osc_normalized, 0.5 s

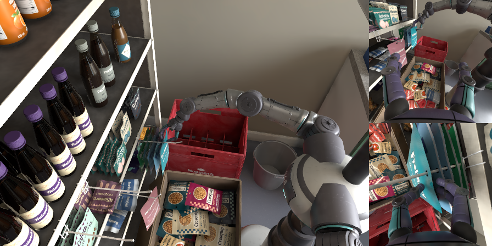R 545 -197 911, 49 40 -78, 87 -22 43, 17, tips 0 -14 96, 8 14 97, -8 13 97. L 337 256 1005, 18 -97 -18, -98 -20 9, 83, tips 0 50 96, 8 -49 97, -8 -49 97. Camera 340 453 1790, 13 -64 -76, -98 -19 0

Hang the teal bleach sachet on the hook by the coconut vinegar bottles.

[0.000, 0.000, 0.000, 0.000, 0.000, 0.000, 0.92, 0.000, 0.048, 0.001, 0.000, -0.044, 0.001, 0.000, -0.043, 0.000, 0.000, 0.000, 0.000, 0.000, 0.000, 0.000, -1.00, 0.000, 0.000, 0.000, 0.000, 0.000, 0.000, 0.000, 0.000, 0.000]
